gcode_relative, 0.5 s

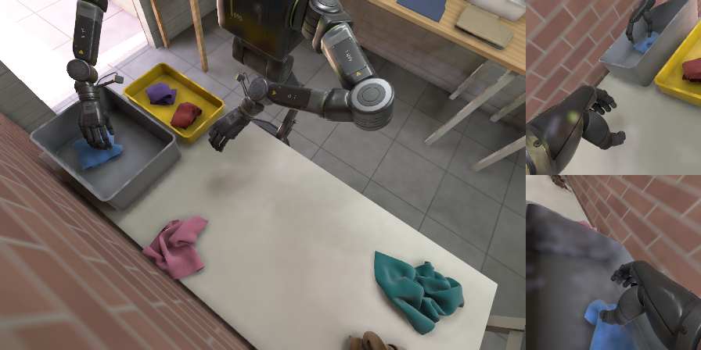R 606 -196 98, 20 23 -95, 61 73 31, 64, tips 15 7 125, 21 86 126, 4 86 125, -13 87 121, -27 89 109. L 374 139 148, 14 -6 -99, -91 38 -15, 50, tips 15 -14 124, 21 -79 125, 4 -79 125, -13 -80 122, -27 -82 110. Base. Camera 709 492 892, -38 -20 -90, -60 80 7

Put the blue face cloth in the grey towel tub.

T1 G91 G1 X4.4 Y1.0 Z10.4 A-1.8 B1.9 C-9.5 S69.7
T1 M100 (thumb) 0.0 -1.7 0.0
T1 M100 (index) 0.1 2.6 0.0
T1 M100 (middle) -0.1 3.6 0.0
T1 M100 (ring) 0.0 2.6 0.0
T1 M100 (little) -0.1 1.4 -0.1
T2 G91 G1 X0.0 Y0.0 Z0.0 A0.0 B0.0 C0.0 S50.0
